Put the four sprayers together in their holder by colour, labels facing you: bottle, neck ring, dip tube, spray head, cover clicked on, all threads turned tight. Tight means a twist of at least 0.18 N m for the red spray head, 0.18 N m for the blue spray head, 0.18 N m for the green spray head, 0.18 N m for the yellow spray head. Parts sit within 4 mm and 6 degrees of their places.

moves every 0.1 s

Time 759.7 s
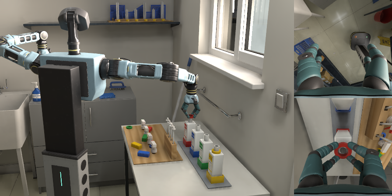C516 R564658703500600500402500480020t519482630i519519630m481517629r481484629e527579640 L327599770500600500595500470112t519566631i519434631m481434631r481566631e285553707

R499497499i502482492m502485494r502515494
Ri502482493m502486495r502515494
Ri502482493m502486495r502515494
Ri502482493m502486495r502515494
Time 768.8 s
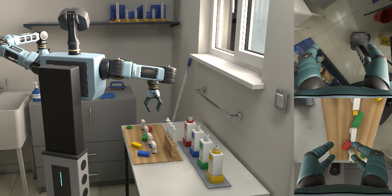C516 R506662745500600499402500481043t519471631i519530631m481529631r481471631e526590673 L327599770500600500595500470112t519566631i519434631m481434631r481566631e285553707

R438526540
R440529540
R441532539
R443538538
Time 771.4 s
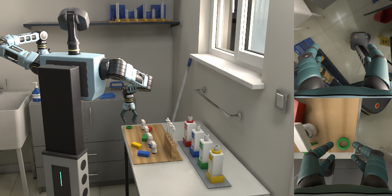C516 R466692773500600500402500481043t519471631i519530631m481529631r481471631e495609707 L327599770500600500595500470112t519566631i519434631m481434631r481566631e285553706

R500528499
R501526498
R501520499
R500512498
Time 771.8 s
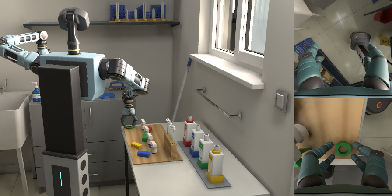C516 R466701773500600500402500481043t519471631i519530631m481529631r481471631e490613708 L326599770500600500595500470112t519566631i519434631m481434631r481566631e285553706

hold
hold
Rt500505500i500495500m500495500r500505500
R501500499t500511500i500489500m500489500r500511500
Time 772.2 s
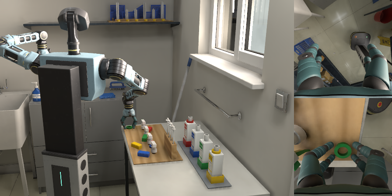C516 R466703773500600500402500481042t519471631i519529631m481529631r481471631e490614708 L326599770500600500595500470112t519566631i519434631m481434631r481566631e285553706

Rt500511500i500489500r500511500
Rt500510500i500489500m500489500r500510500
Rt500504499i500493498m500493498r500507498
Rt500508496i500485494m500485494r500515494
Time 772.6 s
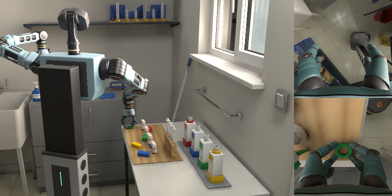C516 R466702773500600500402500481025t519480631i519522631m481522631r481479631e490614708 L326599770500600500595500470112t519566631i519434631m481434631r481566631e285553706

Rt500512494i500478490m500478490r500521490
Ri500479491m500479491r500521491
Ri500481492m500480492
Rr500520492
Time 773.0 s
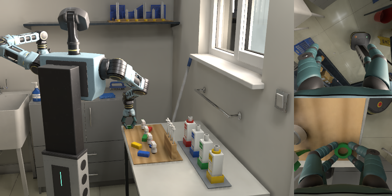C516 R466703773500600500402500481022t519482629i519520630m481520630r481480630e490614708 L327599770500600500595500470112t519566631i519434631m481434631r481566631e285553706

hold
Rt499510497
hold
R501494498
R502483497
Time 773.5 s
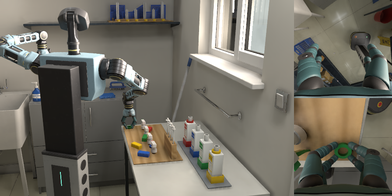C516 R466702773500600500402500481022t519481630i519519630m481520630r481480630e490614708 L326599770500600500595500470112t519566631i519434631m481434631r481566631e285553706

R507466492
R514449483e541475487
R523441471
R532440460
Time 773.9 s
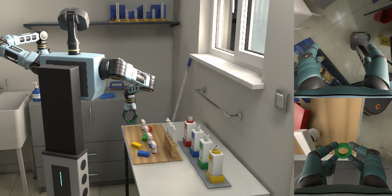C516 R470688769500600501402501481022t519481630i519519630m481520630r481480630e502607703 L326599770500600500595500470112t519566631i519434631m481434631r481566631e285553706

R539446452
R543452447
R545458444
R547463441
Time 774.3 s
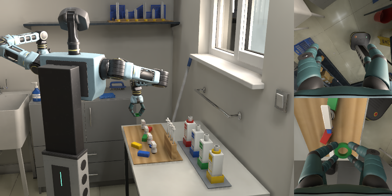C516 R483671752500600501402501481022t519481630i519519630m481520630r481480630e519597686 L327599770500600500595500470112t519566631i519434631m481434631r481566631e285553706

R549467440
R550470439
R550473438
R551475437
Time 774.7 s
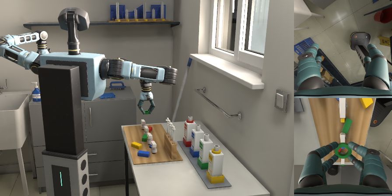C516 R499661732500600501402500481022t519481630i519519630m481520630r481480630e528588662 L327599770500600500595500470112t519566631i519434631m481434631r481566631e285553707

R551477437
R551479437
R551481437
R552482436e478474434
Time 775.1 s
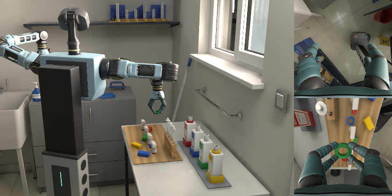C516 R516653711500600501402500481022t519481630i519519630m481520630r481480630e526578637 L327599770500600500595500470112t519566631i519434631m481434631r481566631e285553707

R552483436e473478439
R552485436
R552487436
R552490435
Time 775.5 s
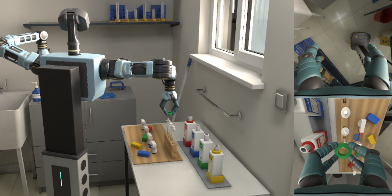C516 R534648689500600501402500481022t519481630i519519630m481520630r481480630e516570618 L327599770500600500595500470112t519566631i519434631m481434631r481566631e285554707

R552492435e474489469
R552495435e477494474
R552498436e483498482
R553502435e488499488
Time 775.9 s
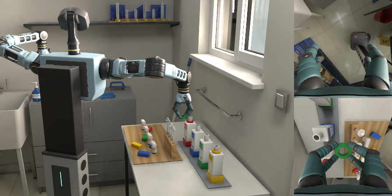C516 R551646667500600501402500481022t519481630i519519630m481520630r481480630e508567608 L327599770500600500595500470112t519566631i519434631m481434631r481566631e285553707

R553506436e494502494
R552510437e501508499
R548514442
R541516450
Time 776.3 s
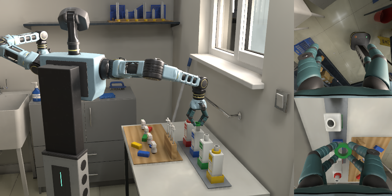C516 R568649646499600501402499481022t519481630i519519630m481520630r481480630e507569607 L327599770500600500595500470112t519566631i519434631m481434631r481566631e285553707

R531515462
R521511474
R513508485
R506507493
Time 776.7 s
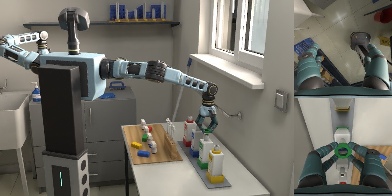C516 R577653635500600500402500481022t519481630i519519630m481520630r481480630e510572610 L327599770500600500595500470112t519566631i519434631m481434631r481566631e285553707

R502506497
R500505499
Ri501482493r501521491
R499502500
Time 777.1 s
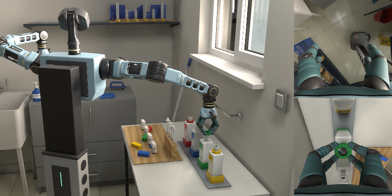C516 R578655634500600500402500481022t519481630i519519630m481520630r481480630e510572610 L327599770500600500595500470112t519566631i519434631m481434631r481566631e285553707

hold
hold
hold
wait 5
R498500501
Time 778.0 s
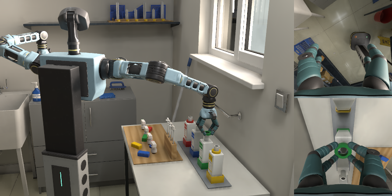C516 R578656634500600500402500481022t519481630i519519630m481520630r481480630e510572610 L327599770500600500595500470112t519566631i519434631m481434631r481566631e285553707

hold
hold
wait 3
R498500500
hold
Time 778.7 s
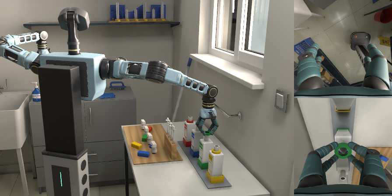C516 R577656634500600500402500481022t519481630i519519630m481520630r481480630e510572610 L327599770500600500595500470112t519566631i519434631m481434631r481566631e285553707

R498501500
R499503499
R499505500
R500506500
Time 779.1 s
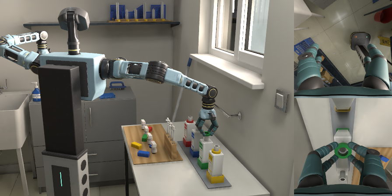C516 R577657634500600500402500481022t519481630i519519630m481520630r481480630e510572610 L327599770500600500595500470112t519566631i519434631m481434631r481566631e285553707

R500506500
R499499499
hold
hold
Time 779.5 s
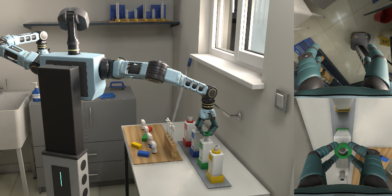C516 R577657634500600500402500481022t519481630i519519630m481520630r481480630e510572610 L327599770500600500595500470112t519566631i519434631m481434631r481566631e285553707

R501500500
hold
hold
hold
R499499499
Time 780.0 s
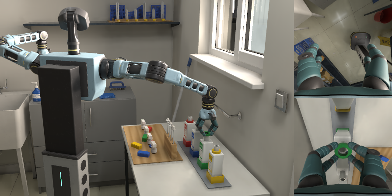C516 R577657634500600500402500481022t519481630i519519630m481520630r481480630e511572610 L327599770500600500595500470112t519566631i519434631m481434631r481566631e285553707

R500499499
hold
R501499499
hold
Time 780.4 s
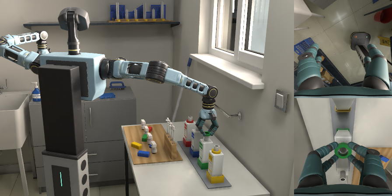C516 R577657634500600500402500481022t519481630i519519630m481520630r481480630e511572610 L327599770500600500595500470112t519566631i519434631m481434631r481566631e285553707

R500500499
R499502499
R499504499
R499506500
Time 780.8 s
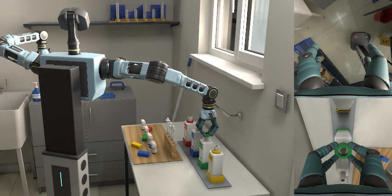C516 R577658634500600500402500481022t519481630i519519630m481520630r481480630e511572611 L327599770500600500595500470112t519566631i519434631m481434631r481566631e285553707

R500506500
R500506500
R499506500
R499506500
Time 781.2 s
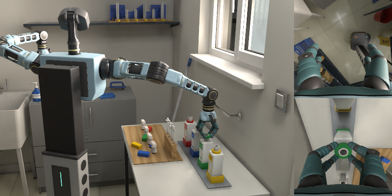C516 R577660634500600500402500481022t519481630i519519630m481520630r481480630e511573611 L327599770500600500595500470112t519566631i519434631m481434631r481566631e285553707

R499506500
R500506500
R499506499
R499506499
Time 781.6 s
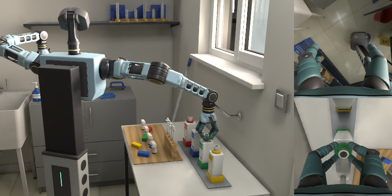C516 R577662634500600500402500481022t519481630i519519630m481520630r481480630e512574612 L327599770500600500595500470112t519566631i519434631m481434631r481566631e285553707

R499506499
R499506500
R499505500t499506499i501489497m501488496r501513496
R499503500t500501500i500498500m500498500r500502500
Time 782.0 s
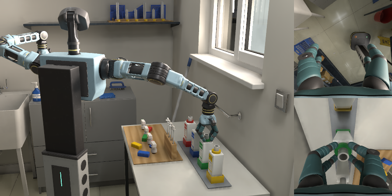C516 R577665634500600500402500481023t519481630i519520630m481520630r481480630e513574612 L327599770500600500595500470112t519566631i519434631m481434631r481566631e285553707

Rt500498500i500502500m500502500r500498500
R500500500t500497500i500503500m500503500r500497500
hold
hold
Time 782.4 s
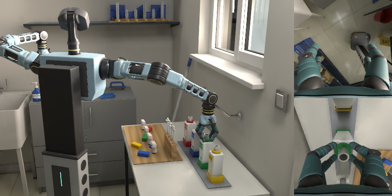C516 R577665634500600500402500481029t519478630i519523630m481523630r481477630e513574613 L327599770500600500595500470112t519566631i519434631m481434631r481566631e285553707

Rm500501500
hold
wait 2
R499488500i500501499r500499499
R497475501501499500500t500503501i500497501m500497501r500503501
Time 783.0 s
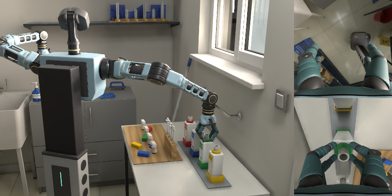C516 R577664634500600500402500481029t519478630i519523630m481524630r481476630e513574613 L327599770500600500595500470112t519566631i519434631m481434631r481566631e285553707

R491458507501495500500e487488486
R482450515500490500500i500497501m500496501r500503501e482484483
R468452529500482500500t500501500m500498500e480485482
R456463540500475500500t500506498i500491497m500490497r500509497
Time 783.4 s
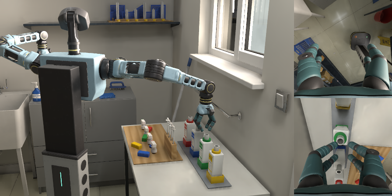C516 R573649639501600500404501471024t519481631i519520631m481520631r481479631e507569607 L327599770500600500595500470112t519566631i519434631m481434631r481566631e285553707

R447478549500469501500t500501500i500499500m500499500r500502500
R442492554500466501500t500499500
R439502557500464501500e499496500
R438508558500464501500e505501504
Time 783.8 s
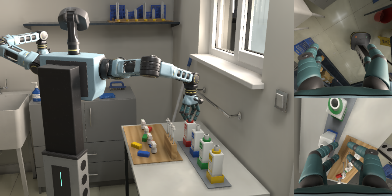C516 R555644656501600499421500438021t519481631i519519631m481518631r481482631e503565605 L327599770500600500595500470112t519566631i519434631m481434631r481566631e285553707

R439509557501464501500e511504509
R441510555501465501500e517504516
R448509547501470501500e518505517
R457508538500475501500e518505518
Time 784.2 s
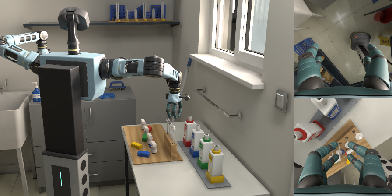C516 R536648675501600499452500412022t519481631i519519631m481519631r481481631e508566609 L327599770500600500595500470112t519566631i519434631m481434631r481566631e285553707

R470505527501483501500e513506513
R479504518501488501500
R489504509
R495505504500497501500
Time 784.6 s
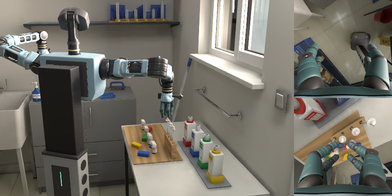C516 R527649683501600500467500406022t519481631i519519631m481519631r481481631e512568613 L327599770500600500595500470112t519566631i519434631m481434631r481566631e285554707

R498505500
R499504499
R500503499
hold
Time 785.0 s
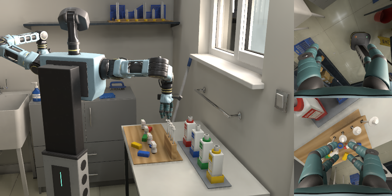C516 R527651683500600500468500405022t519481631i519519631m481519631r481481631e513568614 L327599770500600500595500470112t519566631i519434631m481434631r481566631e285554707

hold
hold
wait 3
R499506499r500499500
R499513499501500499500
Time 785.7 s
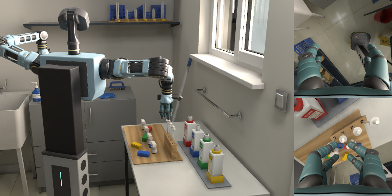C516 R527652683500600500468500405022t519481631i519519631m481519631r481481631e513568614 L327599770500600500595500470112t519566631i519434631m481434631r481566631e285554707

R499518499
R500518499
R500512499
R500506499
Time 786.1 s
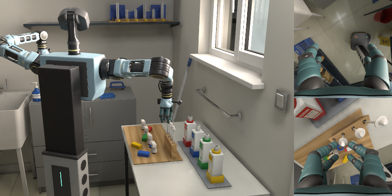C516 R527658683501600500468500405022t519481631i519519631m481519631r481481631e514568615 L327599770500600500595500470112t519566631i519434631m481434631r481566631e285554707

hold
Rt500504500i500495500m500495500r500505500
R499500499
Rt500504500i500495500m500495500r500505500
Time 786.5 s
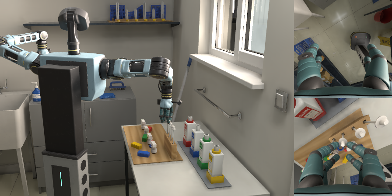C516 R527658683501600500468501405016t519484631i519516631m481515631r481484631e514569616 L327599770500600500595500470112t519566631i519434631m481434631r481566631e285554707

Rt500504500i500495500m500495500r500505500
Rt500504500i500495500m500495500r500505500
Rt500504500i500495500m500495500r500505500
Rt500504500i500495500m500495500r500505500
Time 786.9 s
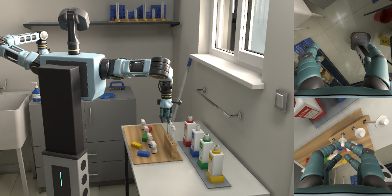C516 R527658683501600500468501405008t519488631i519511631m481510631r481489631e514568616 L327599770500600500595500470112t519566631i519434631m481434631r481566631e285554707

Rt500499500i500499500m500495500r500505500
Rm500495500r500505500
Rt500503499i500495498m500496499r500503499
Rt500510496i500487494m500489494r500510494
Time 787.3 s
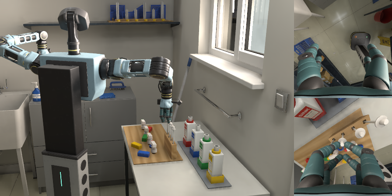C516 R527658683501600500468501405007t519487631i519510631m481506632r481493631e514568616 L327599770500600500595500470112t519566631i519434631m481434631r481566631e285554707

Rt500515494i500479489m500482489r500518489
Rt500515493i500476487m500480487r500520488
Rm500481488
Rm500481489
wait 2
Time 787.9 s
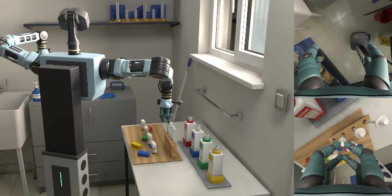C516 R527658683501600500468501405005t519489631i519510631m481505630r481494630e514568616 L327599770500600500595500470112t519566631i519434631m481434631r481566631e285554707

R500488499
R500474499
R500452499e487496485
R499436499e485498483
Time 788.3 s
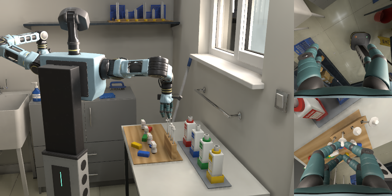C516 R527648683501600500468501405005t519489631i519510631m481505630r481494630e512567613 L327599770500600500595500470112t519566631i519434631m481434631r481566631e285554707

R500424499e486500484
R502420497e489501488
R510422492e492501492
R520428485e494501494
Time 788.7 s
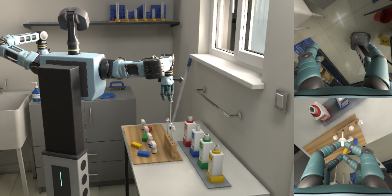C516 R529622682501600501468501405005t519489631i519510631m481505630r481494630e508567608 L327599770500600500595500470112t519566631i519434631m481434631r481566631e285553707

R534440473e493499494
R545454462e491498492
R553469451e490500491
R556481444
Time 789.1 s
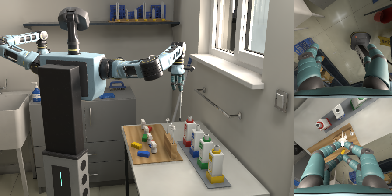C516 R543606669500600501468501405005t519489631i519510631m481505630r481494630e505567605 L327599770500600500595500470112t519566631i519434631m481434631r481566631e285553707

R556490439
R553496435
R549499432
R545501429
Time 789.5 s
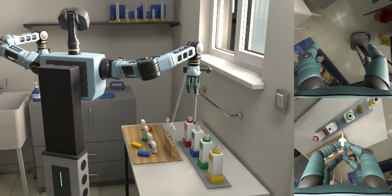C516 R561605648500600501468501405005t519489631i519510631m481505630r481494630e501567603 L327599770500600500595500470112t519566631i519434631m481434631r481566631e285553707

R541504426e497502497
R537506423
R532509421
R528511422
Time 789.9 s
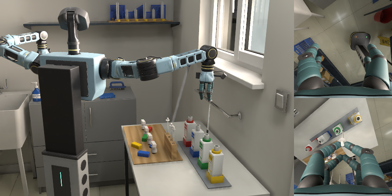C516 R573607622500600501468501405005t519489631i519510631m481505630r481494630e501567602 L327599770500600500595500470112t519566631i519434631m481434631r481566631e285553707

R522511428
R516509439498500499500
R509506458
R504503476
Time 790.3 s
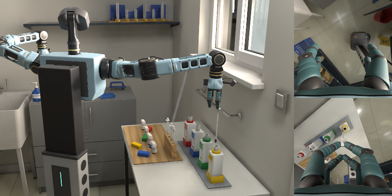C516 R578610603500600501468501405005t519489631i519510631m481505630r481494630e502567604 L327599770500600500595500470112t519566631i519434631m481434631r481566631e285553707

R501501489
R500500496
hold
hold
R500505499
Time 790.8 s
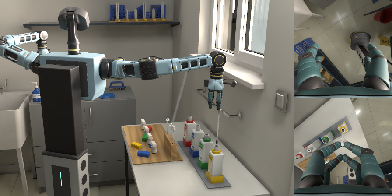C516 R578610601500600500468500405005t519489631i519510631m481505630r481494630e503567604 L327599770500600500595500470112t519566631i519434631m481434631r481566631e285553707

R500510498499500499500
R500518498e499510497
R499526499e499512496
R499537500e499516496
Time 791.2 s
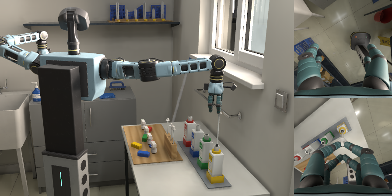C516 R579616601501600499468499405005t519489631i519510631m481505630r481494630e502570603 L327599770500600500595500470112t519566631i519434631m481434631r481566631e285554707

R499547500e499518496
R499554500e500520497
R499557500e500521498
R499557501e501522500 Le499501500
